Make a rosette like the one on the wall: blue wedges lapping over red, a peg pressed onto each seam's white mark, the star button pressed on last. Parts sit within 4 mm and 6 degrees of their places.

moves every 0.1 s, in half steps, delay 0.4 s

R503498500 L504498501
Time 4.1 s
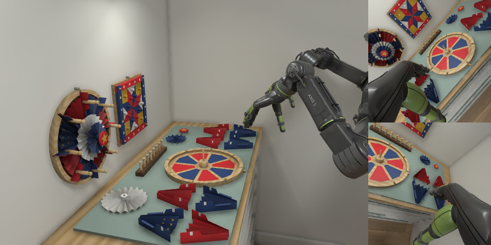C519 R602603598501600500418501557096t515488623i521606624m504606625r487607622l472604602e666561649 L567598512501600500583499444096t515512623i521394624m504394625r487393622l472396602e610596445

hold
Li501500500r500511501l500502501
Li502500500m501500500r500542494l502524507
Lm502500500r502564467l506554496
Li502500500r503553448l507562468
Lr502525453l504539454
Lr501504475l501512464
Ll501500483
Lr500499497l501500495
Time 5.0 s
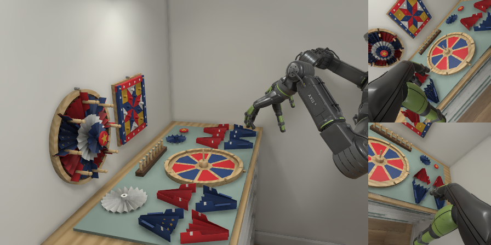C519 R602603598501600500418501557096t515488623i521606624m504606625r487607622l472604602e666561649 L567598512501600500583499444096t515512623i523395624m505394625r488435615l474421609e610596445

Lr500500498l501500496
Ri501500500r500489501l500498501 Ll500500498
Ri502500500m501500500r500458494l502476507
Rm502500500r502436467l506446496
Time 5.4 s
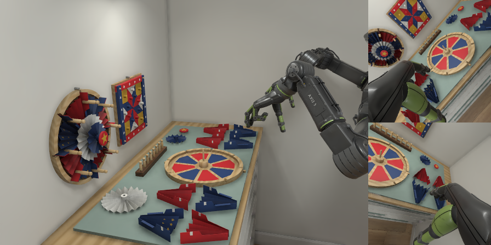C519 R602603598501600500418501557096t515488623i521606624m504606625r487607622l472604602e666561649 L567598512501600500583499444096t515512623i524395624m506394625r490460568l478461563e610596445

Rm502500500r503448447l507438468
Ri501500500r502476454l504461454
Rr501496475l502487462
Rr500500493l500501484
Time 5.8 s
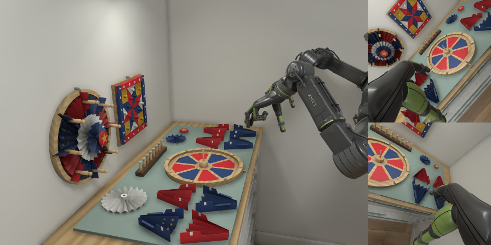C519 R602603598501600500418501557096t515488623i522605624m504606625r487592623l472599605e666561649 L567598512501600500583499444096t515512623i524395624m506394625r490460566l479461560e610596445

Rl501500495
Rr500500498 B502502504
Rl500500498 B507507514
L500498500 B515513529
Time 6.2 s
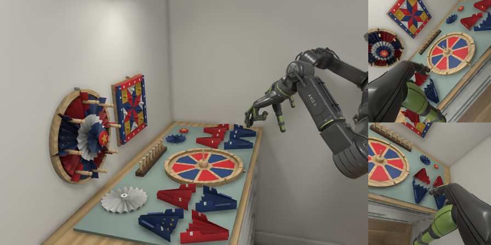C519 R602603598501600500418501557096t515488623i524605624m506606625r490540570l478539566e666561649 L567598512501600500583499444096t515512623i524395624m506394625r490460566l478461560e610596445

Rl500500499 B522520542
R493502499 B527526553
B531531562
B534534569
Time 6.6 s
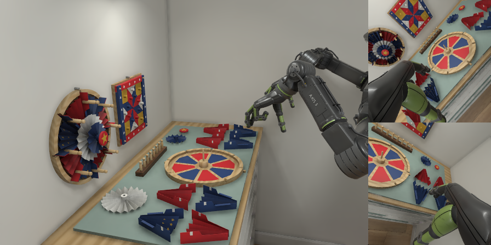C519 R601602596501600500417501555096t515488623i524605624m506606625r490540567l479539561e662561648 L567597510501600500584499445096t515512623i524395624m506394625r490460566l478461560e610596443

B535535572
B534535572
B533534569
B531531563
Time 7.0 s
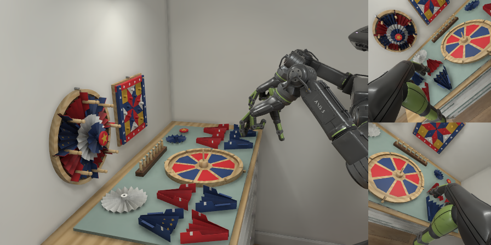C519 R578603578501600500409501541096t515488623i524605624m506606625r490540566l478539560e632561638 L558597487501600500591499459096t515512623i524395624m506394625r490460566l478461560e612596428

B527527555
B522521544
B515514531
B508508517
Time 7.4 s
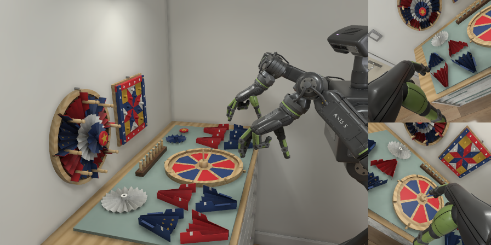C519 R553603546501600501402501521096t515488623i524605624m506606625r490540566l478539560e593561617 L553598453501600500598499480096t515512623i524395624m506394625r490460566l478461560e620597407

hold
hold
hold
hold
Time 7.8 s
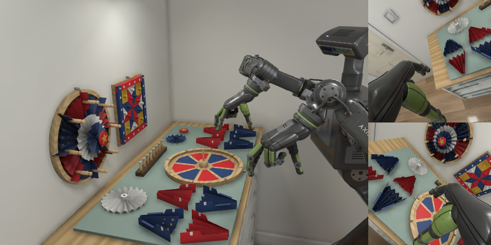C519 R541603522501600501400501507096t515488623i524605624m506606625r490540566l478539560e570561599 L554598431501600501600499494096t515512623i524395624m506394625r490460566l478461560e626596395

hold
hold
hold
hold
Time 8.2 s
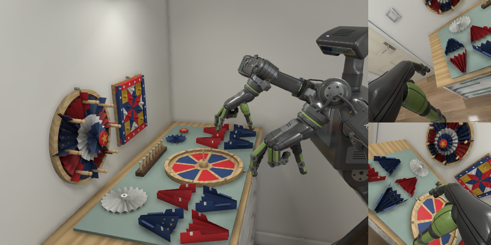C519 R542602522501600500400501506096t515488623i524605624m506606625r490540566l478539560e569561598 L556597431501600500600499494096t515512623i524395624m506394625r490460566l478461560e627596394

hold
hold
L502498501
hold
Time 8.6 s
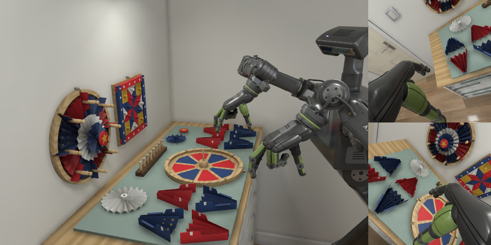C519 R541603521501600501400501506096t515488623i524605624m506606625r490540566l478539560e569561598 L555598430501600500600499495096t515512623i524395624m506394625r490460566l478461560e627596394

Le488512503
hold
Le485518503
Le485522503
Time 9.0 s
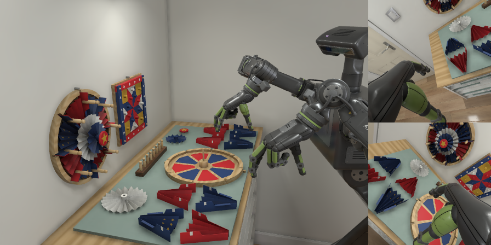C519 R541603522501600501400501506096t515488623i524605624m506606625r490540566l478539560e569561598 L555597430501600500600499494096t515512623i524395624m506394625r490460566l478461560e627596394

Le481520505
Le481522505
Le477524507
R503502512500506500500t500510501i500486501m500489500 L499500507500496500500t500490501i500514501m500511500e473520509
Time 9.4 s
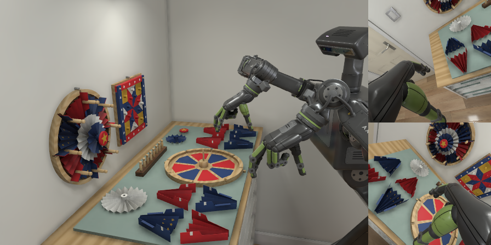C519 R541603522501600501400501506096t515488623i524605624m506606625r490540566l478539560e569561598 L555598430501600500600499495096t515512623i524395624m506394625r490460566l478461560e625599395

R505508532500518500500t500512501i500485501m500488500 L490508515500490500500t500488501i500515501m500512500e481510505
R505514555500526500500t500513501i500487500m500488500 L480514525500484500500t500487501i500513500m500512500e496482499
R506520576499526502500t500512500i500489500m500488500e517490549 L474518533500482500500t500488500i500511500m500512500e509458492
R506524592499526502500t500513500i500488500m500488500e526486564 L470524538499482502500t500487500i500512500m500512500e490474500
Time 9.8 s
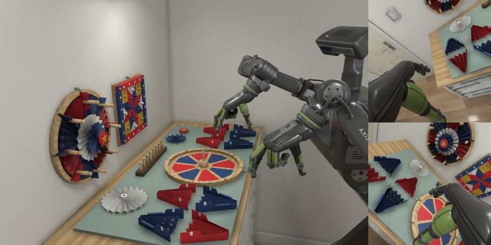C519 R541603522501600501400501506096t515488623i524605624m506606625r490540566l478539560e569561598 L555598430501600500600499495096t515512623i524395624m506394625r490460566l478461560e620603396

R508526606500528500500t500512500i500488500m500488500e527502572 L464530543500482500500t500488500i500512500m500512500e444520516
R506530615501528498500t500512500i500489500m500488500e529518582 L455532551500482500500t500488500i500511500m500512500
R504532621500528500500t500511500i500488500m500488500e537526586 L450534553500482500500t500489500i500512500m500512500
R507530623500526500500t500510500i500488500m500488500e544530589 L453534552499482502500t500490500i500512500m501512500
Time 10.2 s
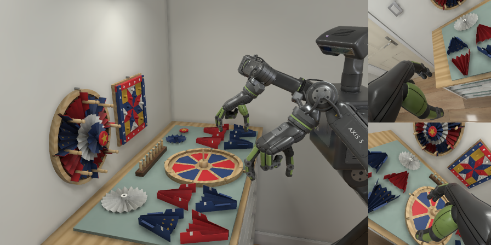C519 R542606532501600500402501522073t515502624i524588625m506592625r490540566l478539560e571560605 L551601434501600500600499505073t515498624i524412625m506408625r490460566l478461560e619599396

R510530623500526500500t500509500i500488500m500488500e551530584 L456532552499482502500t500491500i500512500m501512500
R509530620502526501500t500510500i500494500m500489500e556530580 L459532552499482502500t500490500i500506500m500511500
R508530619503524500500t500509500i500496500m500494500e563534575 L459534549500484500500t500491500i500504500m500506500
R507528620501524498500t500504500m500496500e571538574 L456534549500484500500t500496500m500504500
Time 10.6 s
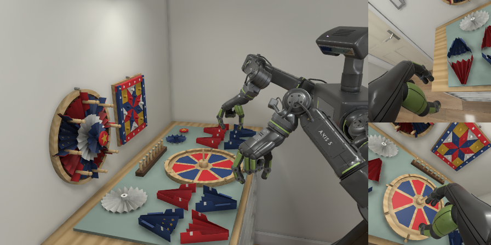C519 R543613557500600500409501542043t515517624i524573626m506576625r490540566l478539560e578563623 L541609444501600501598499519043t515483624i524427626m506424625r490460566l478461560e603606402

R508530621500524500500t500500499m500499500e577538567 L453534549500484500500t500500499m500501500
R508530621502524501500t500506498i500496499m500496498r500500499l501500499 L453532549499484502500t500494499i499504499m500504499r500499499l500500499e454510545
R507530620502524501500t500501500i500499500m500499500r500501500l501500500 L456532549499484502500t500498500i500500499m500500499r500499500l501500500e458504543
R507528620500524500500t500506499i499497499m500497499r500500499l500500499 L456532549500484503500i500499500
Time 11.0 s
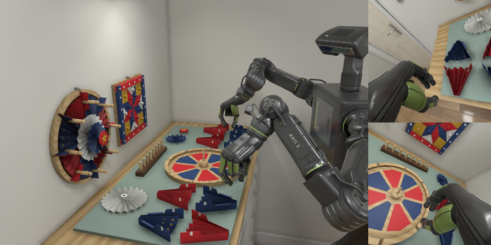C519 R544620583500600500419500559020t515528625i524563626m506563626r490540566l478539560e591570641 L531616455501600500595499532020t515472625i524437626m506437626r490460566l478461560e589612411

R508528619500524500500t501511497i499495498m500495498r500500497l500500498 L457532548502484501500m500498500r500500501
R508528619502524501500t500499500i500502500m500501500r500500501l500500501 L455534546500484500500
R508530619502526501500r500500501l500500501 L454534548499484502500
R509530617503526500500 L454534548500484503500
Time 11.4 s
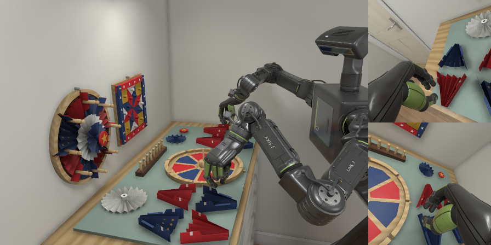C519 R546627611500600500431501573013t515533623i524560625m506560624r490540566l479539559e609579655 L521624466501600500590499544012t515467624i523440625m506440625r490460565l479461559e578615422

R507528616503524500500 L455534546502484501500e471502556
R506528617502526501500t500499501 L455534546500482500500e471494556
R507530616500528503500 L457534545499482502500e473494560
R507530616500528500500 L457534545500482503500
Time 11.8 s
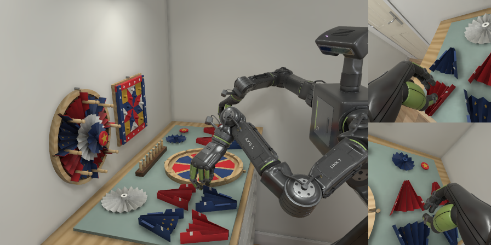C519 R547634637500600499446501584010t515535623i523560625m506560624r490540566l479539559e625586660 L510632477501600500584499555015t515468624i524438625m506438625r490460566l479461560e570617435

R506530612500530500500 L458534543502480501500
R505530606502532501500 L459534542500478500500
R505526583502532501500 L468528531499480502500
R504520557502528501500 L481522521500482503500
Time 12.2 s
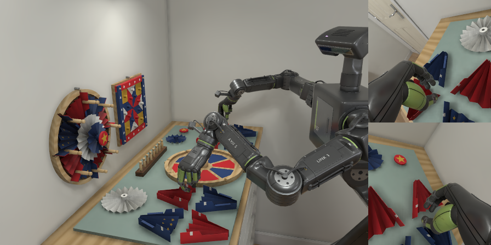C519 R549642664500600500464500593015t515531624i524562625m506561625r490540566l478539560e633590662 L500640488501600500576500566015t515468624i524438625m506438625r490460566l479461560e564617448

R502508527502518501500 L492512507
R502498504 L500502500
L502498497500500500500
hold
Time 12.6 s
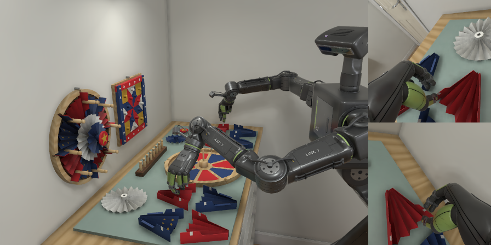C519 R550649687500600499487501599015t515531624i524562625m506561625r490540566l478539560e631590661 L491648497501600500564500576016t515468624i524438625m506438625r490460566l479461560e560617463

hold
hold
hold
R501494496
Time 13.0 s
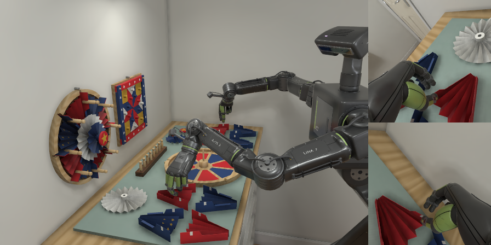C519 R550650691500600500495500600015t515531624i524562625m506561625r490540566l478539560e629590661 L490650499500600500561500579016t515468624i524438625m506438625r490460566l479461560e560617466

R502494494 L504496495
hold
hold
hold
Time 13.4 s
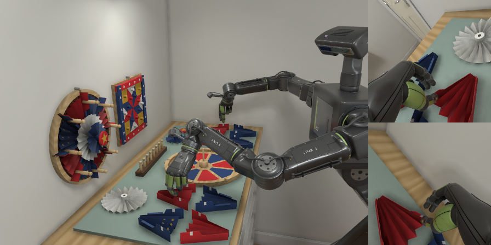C519 R550650691500600500495500600015t515531624i524562625m506561625r490540566l478539560e629590661 L490650499500600500561500579016t515468624i524438625m506438625r490460566l479461560e560617467

L502514497502498501500
L504528495502496501500
L504530495
L502524497t500495500i500505500m500504501
L502518497
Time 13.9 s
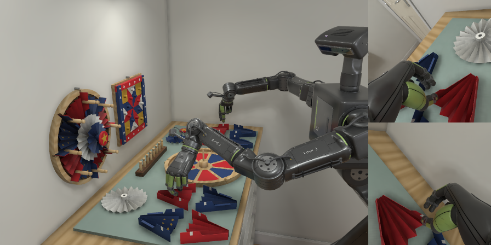C519 R550650691500600500494500600015t515531624i524562625m506561625r490540566l478539560e629590661 L490649498500600500561500579016t515468624i524438625m506438625r490460566l479461560e560617466

L503510500t500495500i500506500m500505500
L501504498t500495500i500506500m500506500
Lt500496500i500506500m500506500
Lt500496500i500506500m500505500
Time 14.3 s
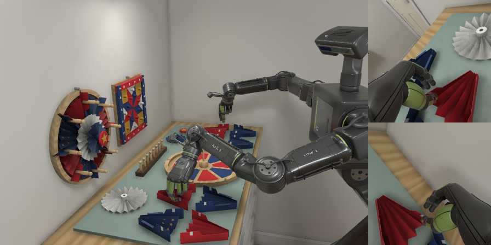C519 R550650691500600500494500600015t515531624i524562625m506561625r490540566l478539560e629590661 L490656498500600500559500580014t515468624i524438626m506438625r490460566l479461560e561620466

Lt500495500m500504500
Lt500495498i499503498m500502498r500500499
Lt501491496i498505497m499504497r500500497l500500498
Lt501487494i498506497m499505496l500500497
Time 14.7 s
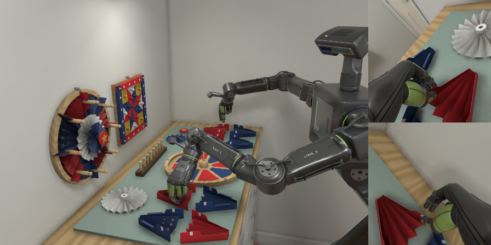C519 R550650691500600500494500600015t515531624i524562625m506561625r490540566l478539560e629590661 L490657498500600500559500580001t515461625i524446626m507445626r490460566l479461560e561621466

Lr500500497
L504494498m500506498r500500497l501500497
L503474500500504500500t502489496r500500497
L505450504500512500500r500500497l501499498
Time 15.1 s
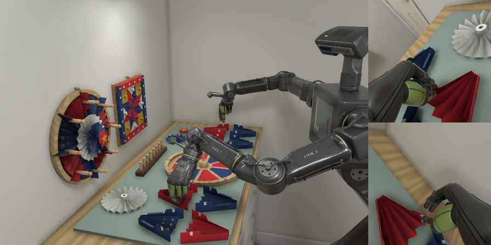C519 R550650691500600500494500600015t515531624i524562625m506561625r490540566l478539560e629590661 L490657498500600500559500580000t515460624i524448625m507447625r490460565l479461559e561621466

L509428517500524500500r500500497l500500498
L517418534500536500500
L525428558500548500500m499505497r500499497l500500498e490470497
L533444580500556500500e492474504
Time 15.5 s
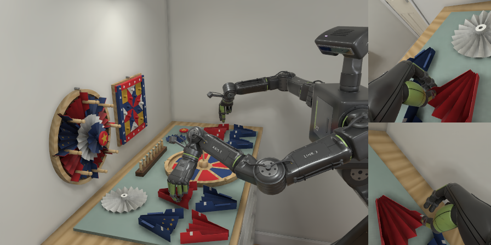C519 R550650691500600500494500600015t515531624i524562625m506561625r490540566l478539560e629590661 L490655498500600500560500580000t515459624i524448625m507448625r490460561l479461556e561620466

L538462594500560500500e491472508
L540476598500562500500r499499499l500499499e489464507
L540490598500562500500e491472511
L538500594501560498500e496490517
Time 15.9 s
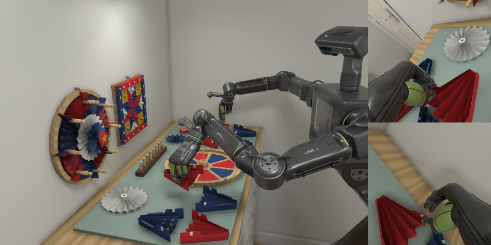C519 R550650691500600500494500600015t515531624i524562625m506561625r490540566l478539560e629591661 L493640506500600500579500561000t515459624i524448625m507448625r490460559l479461553e559614464

L537520586501560498500t501489496r500499499l500499499
L529538569502556501500
L518552542502542501500
R502496497 L508552516501524498500
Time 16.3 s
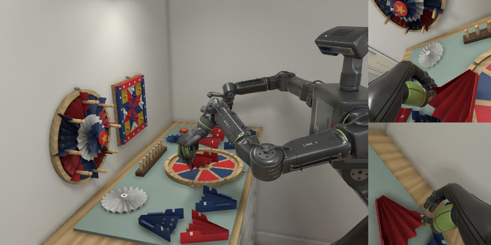C519 R550650691500600500495500600015t515531624i524562625m506561625r490540566l478539560e629591661 L502634528499600499598501519000t515459624i524448625m506448625r490459557l479460552e557608465

L503534502501510498500
hold
L502498497502500501500
hold
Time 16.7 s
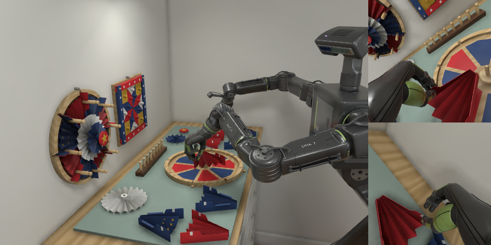C519 R550650691500600500494500600015t515531624i524562625m506561625r490540566l478539560e629590661 L508642544500600500598500478000t515459624i524448625m506448625r490458556l478459551e558612468

hold
R494510498500498500500 L504510495504502508500
R488524498 L505522494507504513500
R491528498500498500500 L505528497505502509500
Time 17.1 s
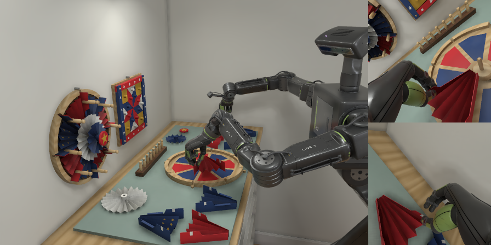C519 R550650691500600500494500600015t515531624i524562625m506561625r490540566l478539560e629590661 L508646544500600500596500474000t515459624i524448625m506448625r490458556l478459551e559615467

R497524498t500505500i500496500m500496500 L502526501
R501516498 L503522502
R503508500t500505500i500495500m500496500 L503516502
Rt500505500i500495500m500496500 L502510501
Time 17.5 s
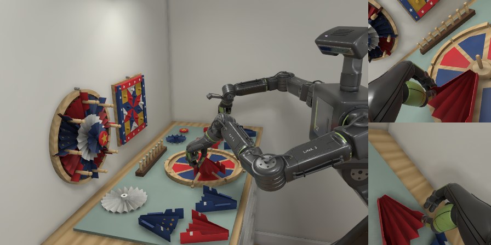C519 R549653691500600500494500600015t515531624i524562625m506561625r490540566l478539560e627591661 L508649544495600503596506472000t515459624i524448625m506448625r490458556l478459551e560618464

R502498497t500505500i500495500m500496500 L500504500t501492497i499505498m500504498r500499500
Rt500505500i500495500m500496500 L498500499t500497499i500502499m500501499
Rt500505500i500495500m500495500 L500498500t500501500i500499500m500499500r500501500
Rt500504498i500499499m500499499 Lt500503500i500496500m500497500r500501500
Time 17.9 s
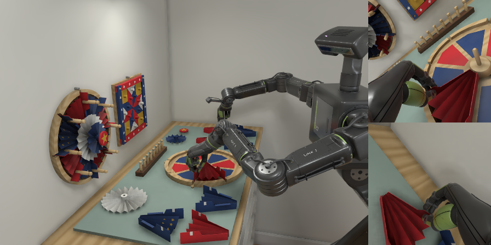C519 R548657691500600500493500600007t515536625i524558625m506558625r490540566l478539560e626592661 L508654545494600503596507473000t515459624i524448625m506448625r490458556l478459551e561621464

Rt501508497i499497498m500498498r500501498l501500498 Lt500505500i500494500m500495500
Rt501513495i498495497m500496497r500500497 Lt500508500i500490500m500491500r500501504l500500503
Rl501500497 Lt500505500i500493500m500493500l500501503
Rm500495498r500500497 Lr500501508l501502506
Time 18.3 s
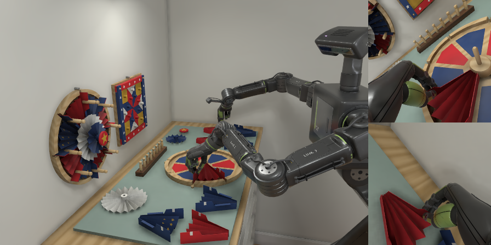C519 R549658691500600500493500600000t515540625i524553626m506554626r490540566l478539560e626592661 L508655545494600504596507473000t515461624i524448625m507447625r490457556l478459551e561621465

Ri499494498r500500497l501500497 Ll500501503
R502492497500498500500r500500497 L501494498l500500503
R499470494500492500500r500500497l500500498 L501480498r500500502l500500502
R497444488502482501500m499494497r500500497l500500498 L502464494500498500500e492478501
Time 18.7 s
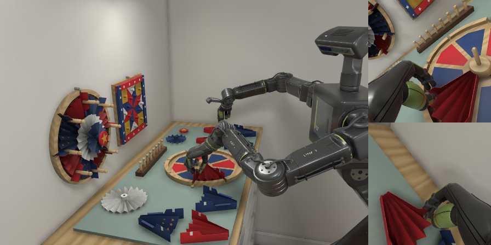C519 R549658691500600500493500600000t515542624i523553625m506554625r490540563l479539558e626592661 L508655545494600504596507473013t515467624i524439625m507439625r490459559l478459553e561621465

R488424467502466501500 L504460475501484498500r500500501e492478494
R476416443500454500500r500501498l500501498 L503462454501468498500l501500501
R462426419501444498500 L502476433500462497500
R454442404501440498500e491486495 L502490420498462499500
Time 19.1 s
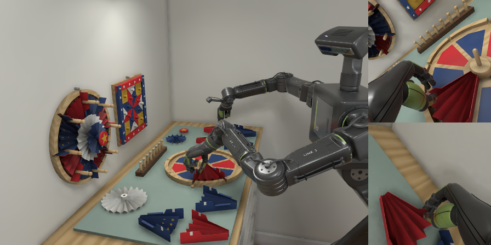C519 R548655690500600500490500600000t515542624i524553625m507554625r490540560l479539555e627591661 L508654545494600504596507473015t515468624i524438625m507438625r490460565l478460557e561620465

R447454394500440500500r499501499l500501499e478482495 L505500414500464497500l500501501
R446464388499442502500e471484495 L505502414500468497500
R448474389500442500500e465488493 L505504417500468497500
R448480389500442500500t502512496r500501499l500501499e457484489 L505502417500468497500
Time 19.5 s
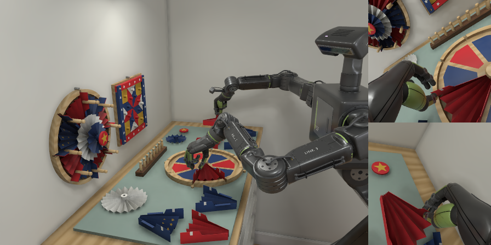C519 R543639679500600500459500591000t515542624i524553625m506554625r490541558l479540552e631590661 L508646536494600503599506492015t515468624i524438625m507438625r490460566l479460559e560617461

R448484389500444500500 L505504417500470497500
R447486386500444500500 L505504414500470497500
R447492386499444502500 L505502414500470497500
R446498388497442500500 L505502417500470497500e517494460
